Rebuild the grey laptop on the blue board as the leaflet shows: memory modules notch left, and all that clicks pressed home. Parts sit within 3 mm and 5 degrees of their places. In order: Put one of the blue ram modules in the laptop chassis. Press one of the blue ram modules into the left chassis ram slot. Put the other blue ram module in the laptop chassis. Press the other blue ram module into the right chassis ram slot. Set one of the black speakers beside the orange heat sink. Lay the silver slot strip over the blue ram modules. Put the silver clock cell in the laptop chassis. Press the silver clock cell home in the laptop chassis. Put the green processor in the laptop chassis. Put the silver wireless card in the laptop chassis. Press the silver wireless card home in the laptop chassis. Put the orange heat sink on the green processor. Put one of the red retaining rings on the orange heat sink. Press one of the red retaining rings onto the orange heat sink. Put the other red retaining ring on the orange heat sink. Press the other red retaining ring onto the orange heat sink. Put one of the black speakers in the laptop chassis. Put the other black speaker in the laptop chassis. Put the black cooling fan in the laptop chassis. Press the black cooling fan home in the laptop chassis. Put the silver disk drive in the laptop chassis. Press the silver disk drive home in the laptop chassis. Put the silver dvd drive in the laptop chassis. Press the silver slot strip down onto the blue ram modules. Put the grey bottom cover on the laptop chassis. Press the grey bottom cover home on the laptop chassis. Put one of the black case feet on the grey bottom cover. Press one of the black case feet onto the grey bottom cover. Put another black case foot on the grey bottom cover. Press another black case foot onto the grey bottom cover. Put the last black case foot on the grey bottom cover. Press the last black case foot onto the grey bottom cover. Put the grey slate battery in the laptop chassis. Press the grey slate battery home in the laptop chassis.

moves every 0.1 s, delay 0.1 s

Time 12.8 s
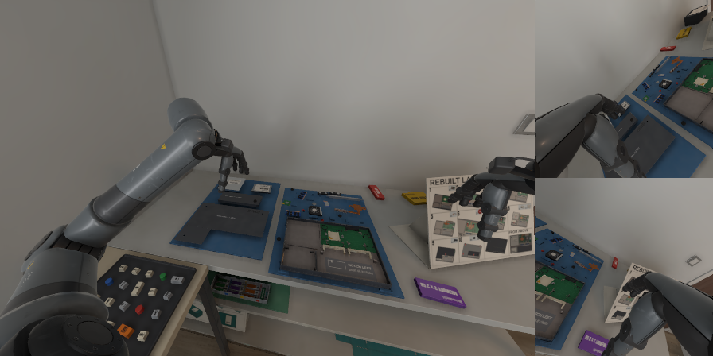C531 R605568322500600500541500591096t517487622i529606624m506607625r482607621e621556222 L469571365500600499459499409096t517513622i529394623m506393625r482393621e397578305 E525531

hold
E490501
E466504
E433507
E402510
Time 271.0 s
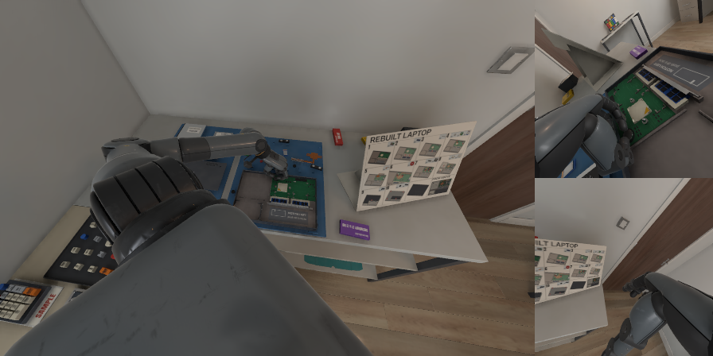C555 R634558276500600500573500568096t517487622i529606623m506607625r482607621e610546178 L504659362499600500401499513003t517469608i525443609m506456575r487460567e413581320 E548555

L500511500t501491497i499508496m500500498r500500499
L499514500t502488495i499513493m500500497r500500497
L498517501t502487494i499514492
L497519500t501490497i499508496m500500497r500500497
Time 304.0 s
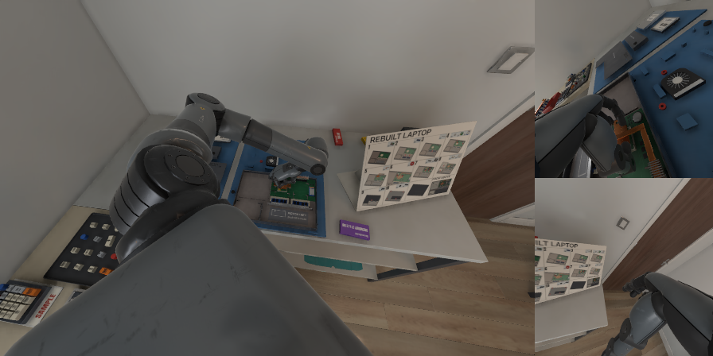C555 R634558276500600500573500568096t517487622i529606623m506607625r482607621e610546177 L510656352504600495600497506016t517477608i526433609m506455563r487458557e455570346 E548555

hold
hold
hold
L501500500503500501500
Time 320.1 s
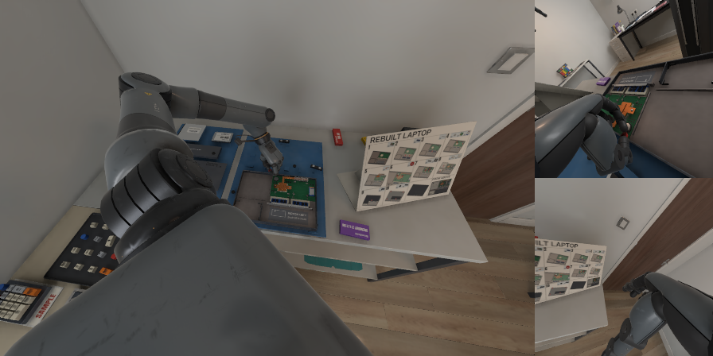C555 R634559276500600500573500568096t517487622i529606623m506607625r482607621e610546178 L499653364501600497425503566000t517467607i525445610m506456567r487459560e429555340 E548555

L512501467500472499500
L509505476500479499500t501497499
L505509485499488499500
L503507493
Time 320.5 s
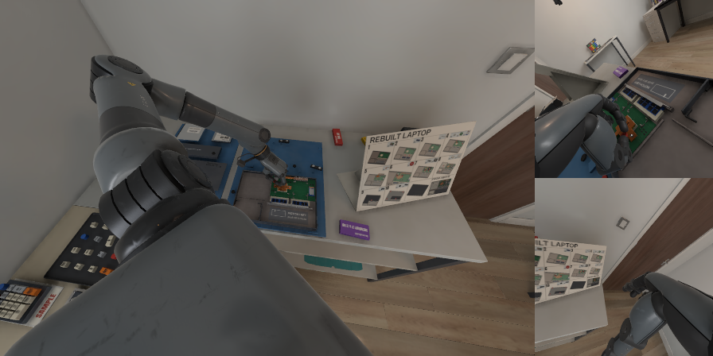C555 R634559276500600500573500568096t517487622i529606623m506607625r482607621e610546178 L503655352503600497407504536000t517467607i525445610m506455566r487458559e423547337 E548555

L501503498500499500500
hold
hold
hold
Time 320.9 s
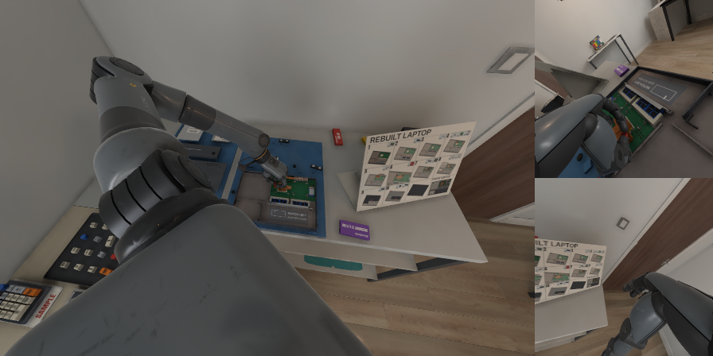C555 R634559276500600500573500568096t517487622i529606623m506607625r482607621e610546177 L504656350503600497406504533000t517467607i525445610m506455566r487458559e423547336 E548555

hold
L500500501
hold
hold
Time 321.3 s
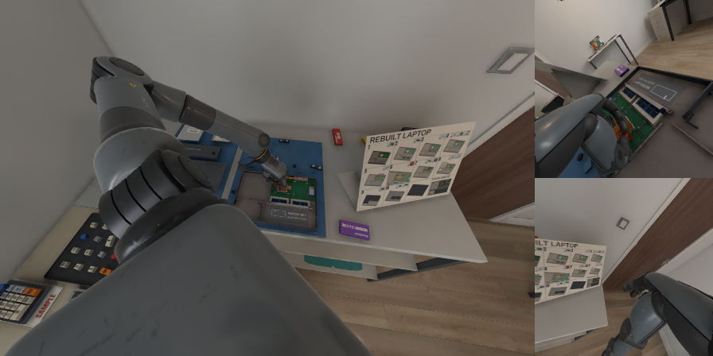C555 R634559276500600500573500568096t517487622i529606623m506607625r482607621e610546178 L504656350503600497406504533000t517467607i525445610m506455566r487458559e423547336 E548555

hold
L500503501
L500506502
L500507501
L500506500
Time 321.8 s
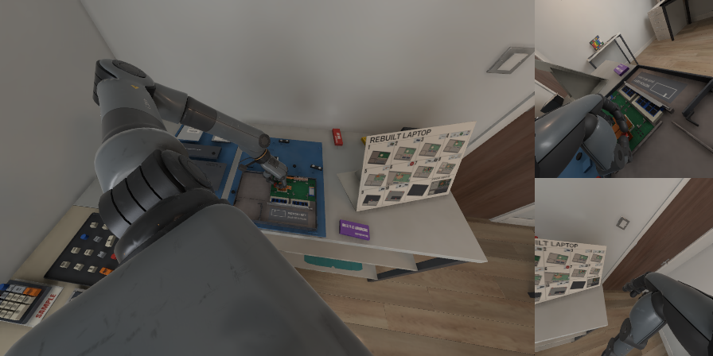C555 R634559276500600500573500568096t517487622i529606623m506607625r482607621e610546178 L504658351503600497406504534000t517467607i525445610m506455566r487458559e423548337 E548555

L499504500
L499504500500499501500t501498500r500500499
L498503500t500499500i500502499r500500499
L497503501500500500500t500501500i500499500r500500501
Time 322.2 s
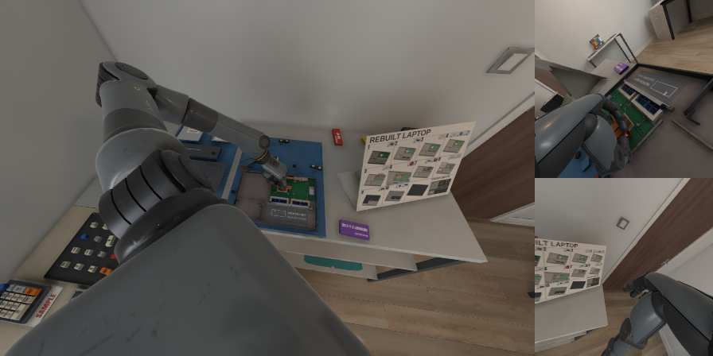C555 R634559276500600500573500568096t517487622i529606623m506607625r482607621e610546178 L504658351502600497406503533001t517467607i525445609m506455566r487458558e424549337 E548555

Lt500502500i500496501m500500501
Lt500504500i501494501
Lt500505500i501494501
Li501494500
